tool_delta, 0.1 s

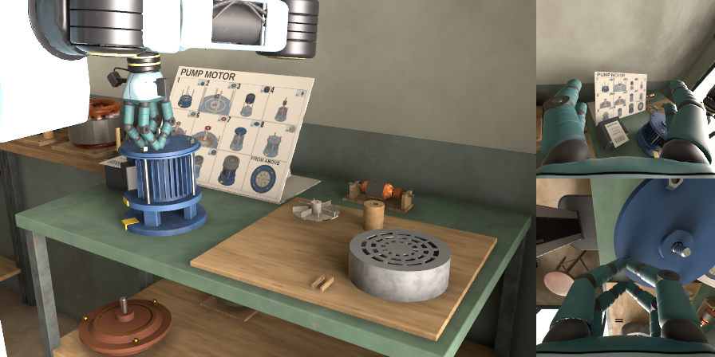R -227 280 1062, 0 100 0, 52 0 85, 0, tips 19 -6 130, 19 7 131, -19 5 130, -19 -5 130. L -516 68 1336, 93 7 35, 35 -31 -88, 112, tips 19 66 131, 19 -66 131, -19 -66 131, -19 66 131. Base. Camera 472, 0 32 95, 100 1 0

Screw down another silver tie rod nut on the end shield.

R504489503500500574500t500514493i500478488m500480489r500520489 L500500500500500500500 B500500500
